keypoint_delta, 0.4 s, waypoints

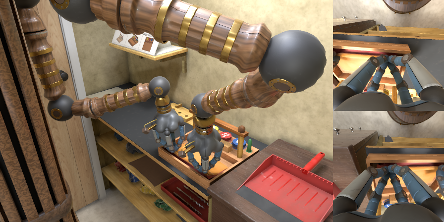R 110 673 833, 4 99 13, 7 -14 99, 2, tips 0 -10 180, 12 -3 181, 2 12 184, -9 4 180. L -8 676 977, 14 99 0, -99 14 6, 1, tips 0 11 177, 9 1 181, 2 -10 178, -9 -3 178. Base. Camera 1531, -2 46 89, 100 5 0

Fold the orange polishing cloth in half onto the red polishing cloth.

R500496500499501492501499508t500490499i509503498m498508495r488496499 L500496500490501501510499499t500510501i511499498m498490501r489503500 B500500500
